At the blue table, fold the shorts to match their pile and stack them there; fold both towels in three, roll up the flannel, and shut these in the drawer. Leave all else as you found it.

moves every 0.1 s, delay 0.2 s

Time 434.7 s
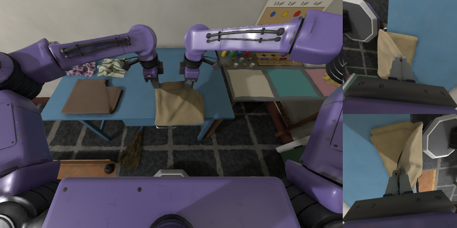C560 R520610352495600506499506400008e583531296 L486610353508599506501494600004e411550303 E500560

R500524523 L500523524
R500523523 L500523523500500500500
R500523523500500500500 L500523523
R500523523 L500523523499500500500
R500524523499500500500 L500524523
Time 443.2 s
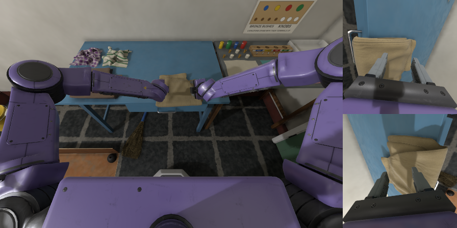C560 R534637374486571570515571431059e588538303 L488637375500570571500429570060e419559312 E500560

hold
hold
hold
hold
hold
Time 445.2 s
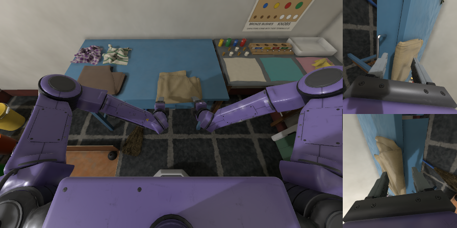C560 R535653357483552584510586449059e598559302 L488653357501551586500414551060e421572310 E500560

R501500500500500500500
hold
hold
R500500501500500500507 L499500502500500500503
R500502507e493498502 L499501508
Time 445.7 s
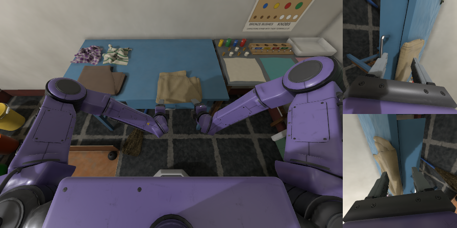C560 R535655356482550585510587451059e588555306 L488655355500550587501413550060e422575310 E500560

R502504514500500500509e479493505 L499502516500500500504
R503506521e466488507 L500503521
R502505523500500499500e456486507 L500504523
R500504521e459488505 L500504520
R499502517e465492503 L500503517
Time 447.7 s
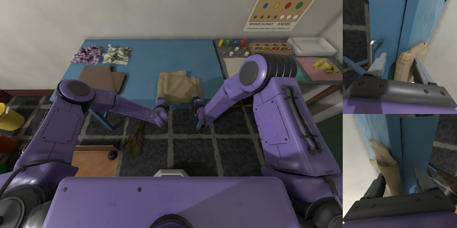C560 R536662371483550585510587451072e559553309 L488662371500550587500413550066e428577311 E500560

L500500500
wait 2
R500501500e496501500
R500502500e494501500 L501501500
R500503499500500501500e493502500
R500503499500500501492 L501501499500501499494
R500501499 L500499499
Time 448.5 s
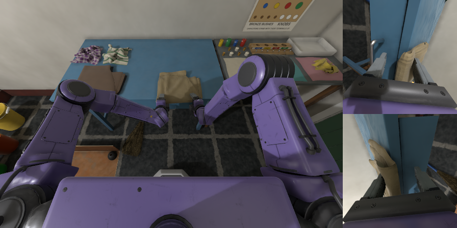C560 R536663371483550585510587451072e558554309 L488662371501550587500413550066e428578311 E500560

R500499498499500500492 L500498498499500500492
R500498497 L500497498
R501499496498500500491 L500498498499500500493
R501498496 L500497499
R501499495499500500491 L500498498500500500493
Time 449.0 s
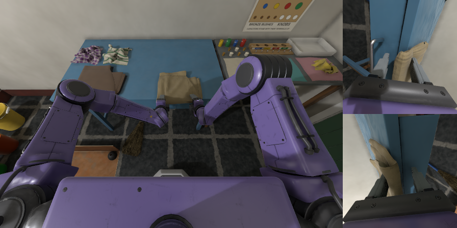C560 R536663371482549585510587452058e557554310 L489662371501550587500413550053e428577311 E500560

R500498496 L500497499
R500499496499500499492 L500498498499500500490
R500498496 L500497499499500500490
R500499496498500500490 L500498498499500500492
R500498496 L500497498
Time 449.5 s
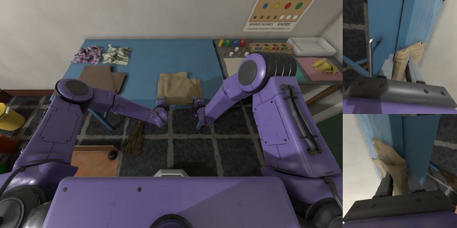C560 R536660370482549585510587452037e557552309 L489660370501549587500413549032e427576311 E500560

R500499496498500500490 L500498498499500500493e495500499
R500498496499500500490 L499498499
R500499496499500499490 L499499499499500500491
R500498498 L499498499
R500498499499500500491 L500498499499500501493
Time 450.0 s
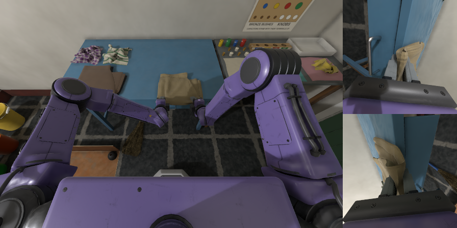C560 R535658369482549585510587452021e557550308 L489658370501550587500413550019e426576311 E500560

R500497499499500500491 L500498500499500501493
R500498499499500500493 L500498500499500500494
R500498500499500500493 L500498500499500500494
R499499500499500500493 L499499500500500500494
hold
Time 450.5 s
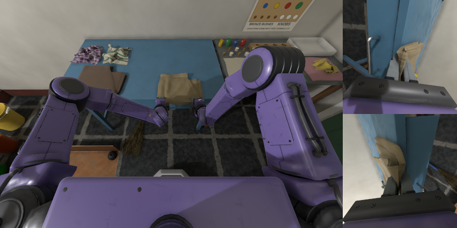C560 R535657368482549585510587452013e557548308 L489657369501550587500413550012e425575311 E500560

L500500500
R500500500
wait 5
R500493500 L500493500
R500486500 L500487500
R500480500 L500480500
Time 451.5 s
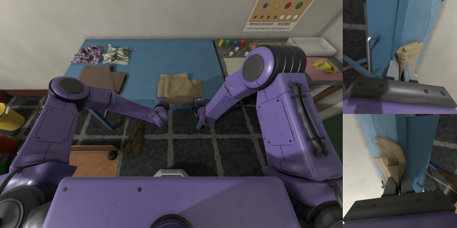C560 R535657368483550585510587451013e557547307 L489656369501550587500413550012e425574311 E500560

R500478500 L499479500
R500476503e497480491 L499477503
R500475507 L500475507
R500473510 L500473511
R500473511e504480490 L500473512e495485497
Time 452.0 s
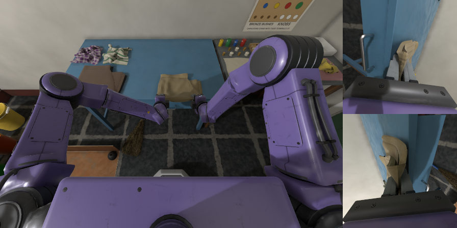C560 R535649368483550585510586451013e557540305 L489649369501550587500413550012e423569310 E500560

R501473511e515482491 L500473512e495486497
R501473511e522484492 L500473512e495486497
R500471512e523484490 L500471512e496484497
R500468513501500500500e518483488 L500468513e496483496
R500467513e512482487 L500467514e497482496
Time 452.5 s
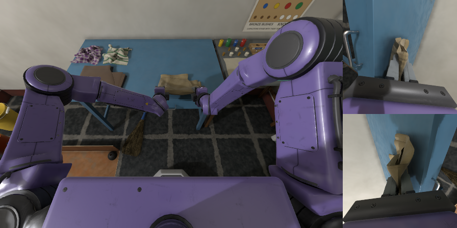C560 R536638373483550585510586451013e561532301 L489638374501550586500414550012e421563309 E500560

R500466513e508482486 L500466514e497483496
R500466514e506482486 L500466515
R500466515e508484487 L500467514
R500467515e512486487 L500466515
R500467513e514488488 L500467514
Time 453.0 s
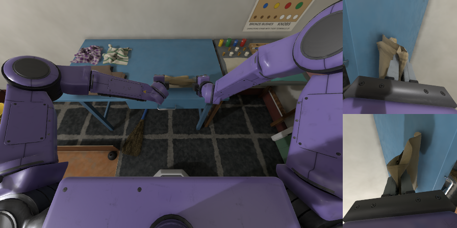C560 R535625378483550585510587451013e566525295 L489625380501550586500414550012e420555308 E500560

R500466509e514487486 L500465510
R500465504e513485484 L500465505
R500464500e512484482 L499465501
R500465499e510485481 L500464499
R500465499e509485481 L500465499
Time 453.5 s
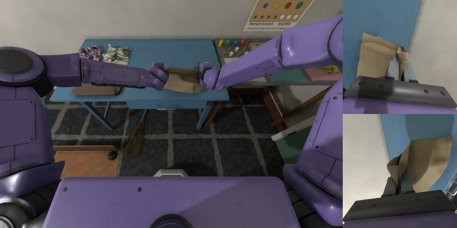C560 R535610383483550585510587451013e571519289 L489611385501550586500414550012e418549305 E500560

R500465499e506486481 L500465499
R500464499e505486480 L500465500
R500466499e502487481 L500466500
R500476500e501491487 L500476500
R500487500e500495493
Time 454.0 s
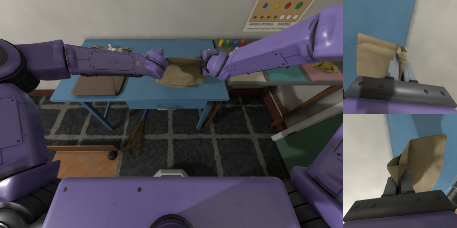C560 R535596383483550585510587451013e574512281 L489596385501550586500414550012e417542302 E500560

Re500499498
hold
hold
hold
hold
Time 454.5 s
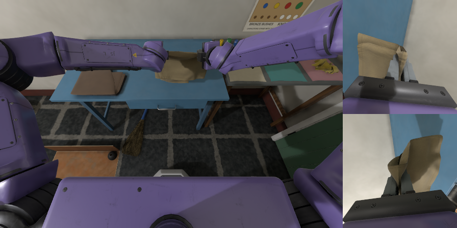C560 R535590383483550585510587451013e575510277 L489590385501550586500414550012e416539301 E500560

hold
hold
hold
hold
hold
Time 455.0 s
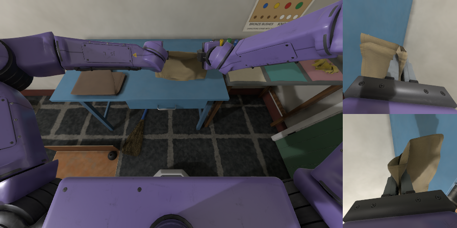C560 R535590383483550585510587451013e575510278 L489590385501550586500414550012e416539301 E500560

hold
hold
hold
hold
hold
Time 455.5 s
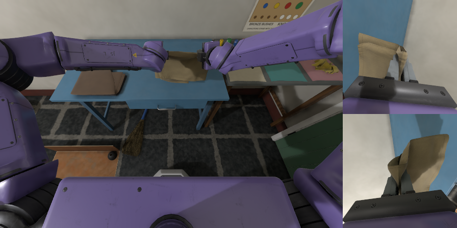C560 R535590383483550585510587451013e575510278 L489590385501550586500414550012e416539301 E500560

hold
hold
hold
hold
hold
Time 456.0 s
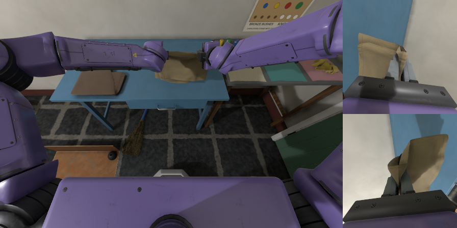C560 R535590383483550585510587451013e575510278 L489590385501550586500414550012e416539301 E500560

hold
hold
hold
hold
hold
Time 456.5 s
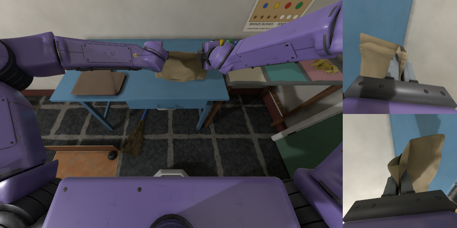C560 R535590383483550585510587451013e575510278 L489590385501550586500414550012e416539301 E500560

hold
hold
hold
hold
hold
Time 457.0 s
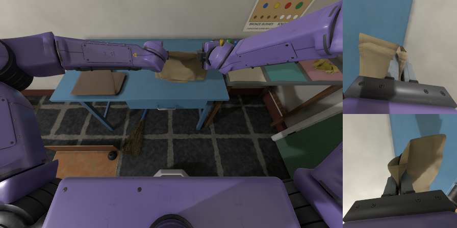C560 R535590383483550585510587451013e575510278 L489590385501550586500414550012e416539301 E500560

hold
hold
hold
hold
hold
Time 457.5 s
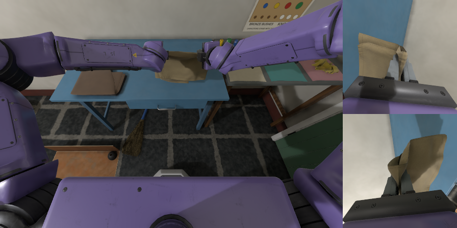C560 R535590383483550585510587451013e575510278 L489590385501550586500414550012e416539301 E500560

hold
hold
hold
B500500504
B500500511
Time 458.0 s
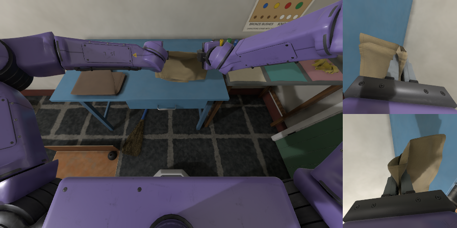C560 R535590383483550585510587451013e575510278 L489590385501550586500414550012e416539301 E500560

L499499499 B500500522
R498499499 L498499499 B500500532
L497499499 B500500542
R497499500 B500500550
L498499499500499500500 B500500558
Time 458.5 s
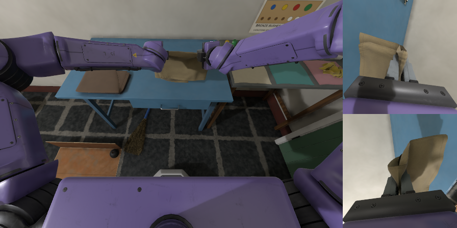C560 R535590383482550585510587451013e574510278 L489590385501550586500414550012e416539301 E500560

B500500565
R499500499 B500500571
B500500577
B500500582
R499499499 L498499499 B500500586
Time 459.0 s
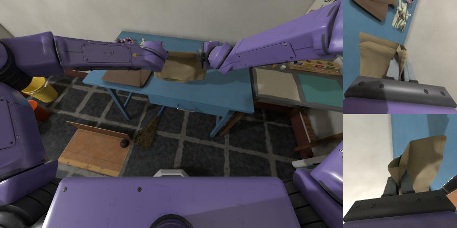C560 R535590383483550585510587451013e574510278 L488590385500550586500414550012e416539300 E500560

B500500588
B500500590
R500498499500499499500 B500500590
B500500590
B500500588
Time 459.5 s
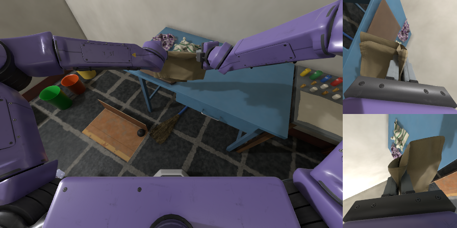C560 R535590383483550585510587451013e574510278 L488590385500550586500414550012e416539300 E500560

B500500586
B500500582
B500500577
B500500571
R501500499 B500500564
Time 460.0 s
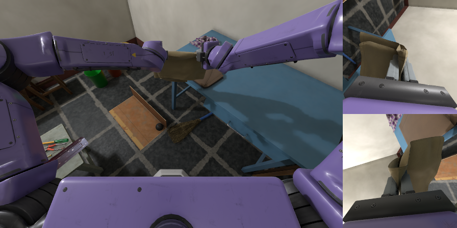C560 R535590383482550585511586451013e574510277 L488590385500550586500414550012e416539300 E500560

L501499500 B500500557
B500500548
L502500500 B500500540
R502499499 B500500530
B500500521
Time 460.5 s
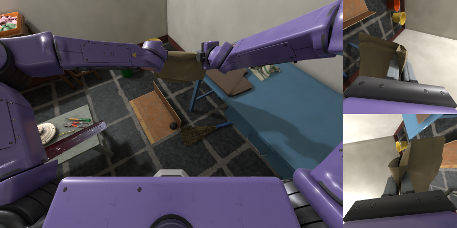C560 R535590383482550585511586451013e574510278 L488590385500550586500414550012e416539300 E500560

L501499499 B500500511
R502499499500501500500 L502499499 B504500504
B513500500
B526500499
B540500500
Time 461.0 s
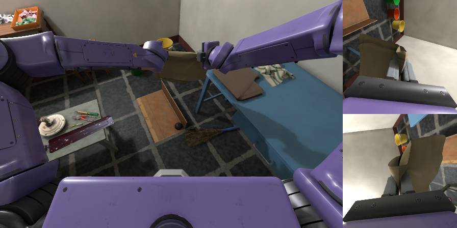C560 R535590383482550585511586451013e574510278 L489590385500550586500414550012e417539301 E500560

B552500500
B561500500
B567500500
B570500501
B570500501
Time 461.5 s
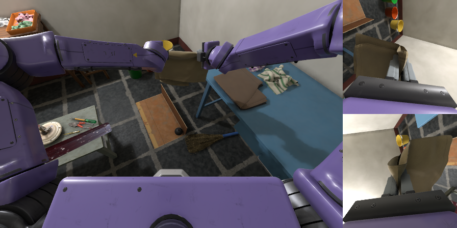C560 R535589383483550585510586451013e574510277 L489590385500550586500414550012e417539301 E500560

R500500500 B566500501
B560500500
B551500500
B540500500
B527500500
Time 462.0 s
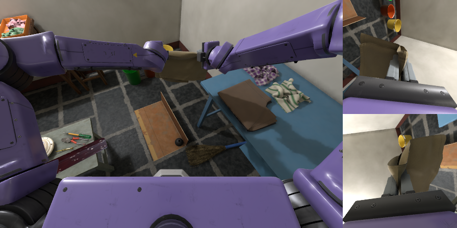C560 R535590383483551585510586450013e574510276 L489590385500551586500414551012e417539300 E500560

hold
B503500495
B499500486
B500500473
R502500500 L502500501 B500500461
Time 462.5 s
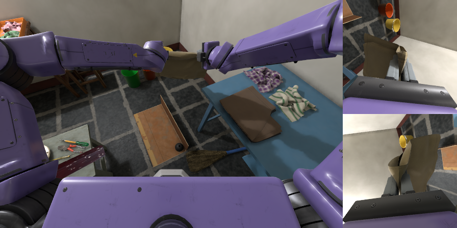C560 R535590383483551585510586450013e574510276 L489590385500551586500414551012e417539299 E500560

L503501502500500500500 B500500449
R503500500 L503500501 B500500440
R502499498501500500500 B500500431
B500500425
R501499499 L501499499 B500500419
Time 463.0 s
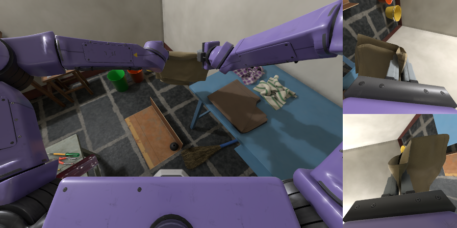C560 R536590383483551585510586450013e574510277 L489590385501551586500414551012e417539300 E500560

B500500415
L501499500500501500500 B500500413
R501499499 B500500413
B500500415
B500500417
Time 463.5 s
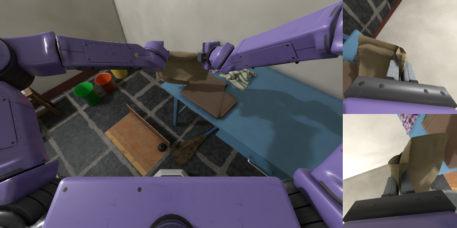C560 R536590383483550585510587451013e575510277 L490590385501551586500414551012e417539301 E500560

B500500422
B500500429
L499500499 B500500438
R499499499 B500500447
R498499499 B500500458
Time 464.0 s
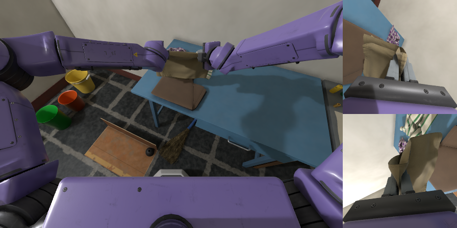C560 R536590383483550585510587451013e575510277 L490590385501550586501414550012e417539301 E500560

L498499499 B500500469
R498499500 B500500481
R498499500 L497499500
R497499500
hold
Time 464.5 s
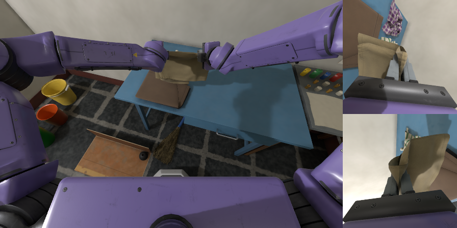C560 R536590383483550585510587451013e574510277 L489590385501550586500414550012e416539301 E500560

hold
hold
hold
hold
hold
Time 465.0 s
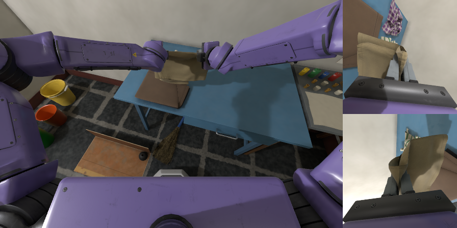C560 R535590383483550585510587451013e574510277 L489590385501550586500414550012e416539301 E500560

hold
hold
hold
hold
hold
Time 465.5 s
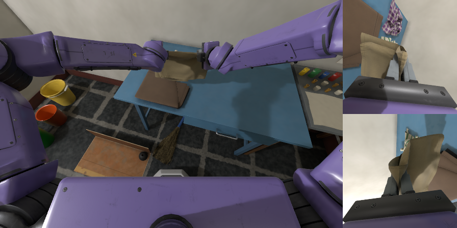C560 R535590383483550585510587451013e574510277 L489590385501550586500414550012e416539301 E500560

hold
hold
hold
hold
hold
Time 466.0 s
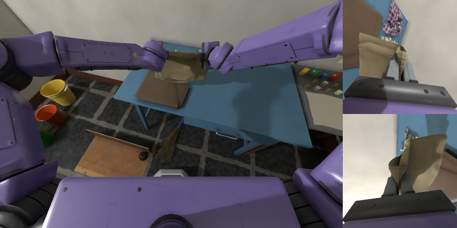C560 R535590383483550585510587451013e574510277 L489590385501550586500414550012e416539301 E500560

hold
hold
hold
hold
hold
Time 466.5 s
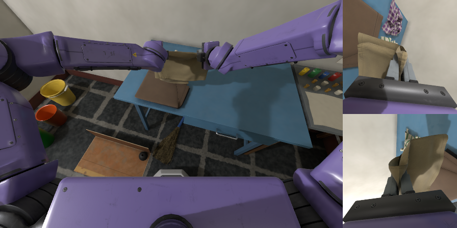C560 R535590383483550585510587451013e574510277 L489590385501550586500414550012e416539301 E500560

hold
hold
hold
hold
hold
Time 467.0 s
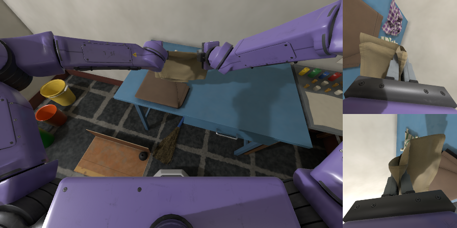C560 R535590383483550585510587451013e574510277 L489590385501550586500414550012e416539301 E500560

hold
hold
hold
hold
hold
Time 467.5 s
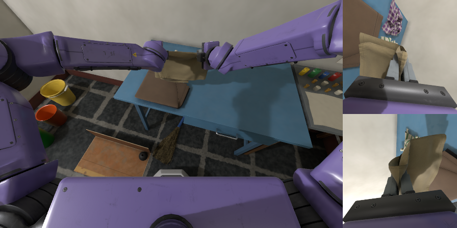C560 R535590383483550585510587451013e574510277 L489590385501550586500414550012e416539301 E500560

Re506502502
Re516506504
Re526511506
Re533515508
R499500501e532517509 L499499501
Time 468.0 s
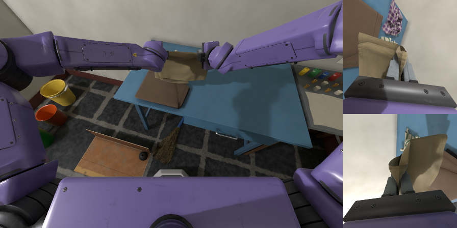C560 R535590383483550585510587451013e576511278 L489590385501550586500414550012e416539301 E500560

R494499506500503500500e513512512 L494499510500503500500
R487499512500505500500e488506513 L488500521500505500500
R481499517500507500500 L482500530500508500500
R477500519500508500500 L479500532501508500500
R478499519500509500500 L479499532501509500500
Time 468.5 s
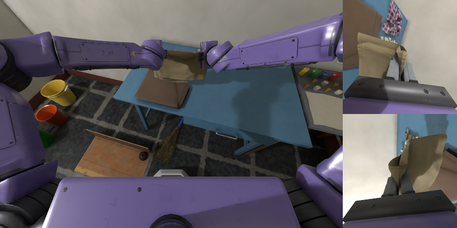C560 R533590385485550585509587451013e583516282 L487590388503551586502414551012e414540301 E500560

R480499519501509500500 L482498532501508500500
R481498518501508501500 L482498532501508500500
R481499518500508501500 L482499531501508500500e495511502
R480499519500508501500 L481500532501509500500e496511503
R479500519500508500500 L481499532500509500500e499511504
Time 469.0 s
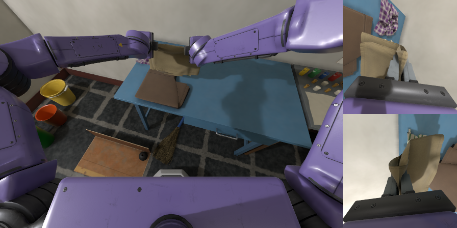C560 R525590393496550587503587450013e567517287 L480590402514550585507414550012e411544301 E500560

R479499519501508500500 L481499532500508500500
R481499518500508500500 L483499531501507501500
R490500519 L491501528501505501500
R499502521500503500500 L499502526
R506504523 L506503524
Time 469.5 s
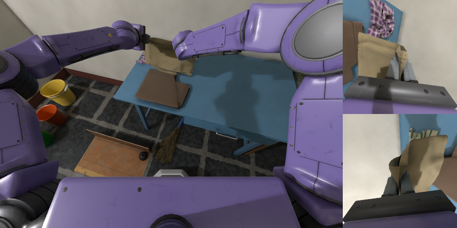C560 R517590402506550586497587450012e554522292 L472590416524550583513414549012e411548302 E500560

R509504524 L508503524
R509504525 L508504525
R508505523 L507505523
R505512516 L505511516
R502519508e499515508 L502519508
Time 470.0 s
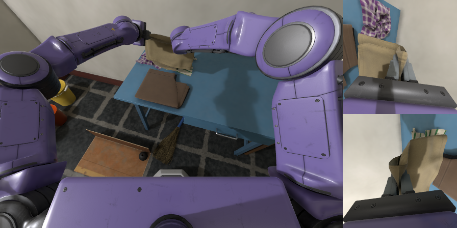C560 R517591411508550586495586450012e552530298 L473591427526550582515414548012e420554307 E500560

R500524501 L500525502
R500524499 L499525499
R500517498 L500517499
R500509499
hold
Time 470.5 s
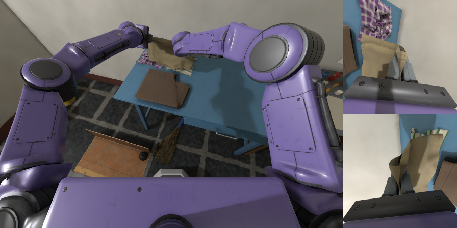C560 R519599416508550586495587450012e552536302 L474599431526550583515413548012e426559310 E500560

hold
L500499499
hold
hold
hold
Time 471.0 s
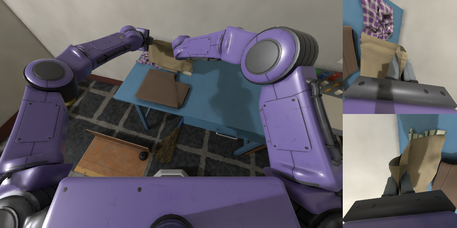C560 R519601416508550586495587450012e551537302 L474601431525550583515413548012e426560310 E500560

hold
hold
hold
hold
hold
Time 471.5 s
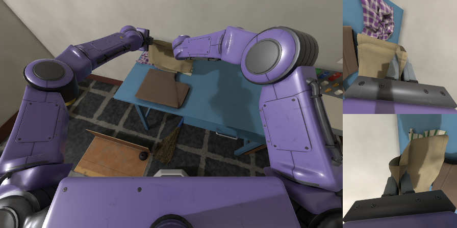C560 R519601416508550586495587450012e551537302 L474601431525550583515413548012e426560310 E500560

hold
hold
hold
hold
hold
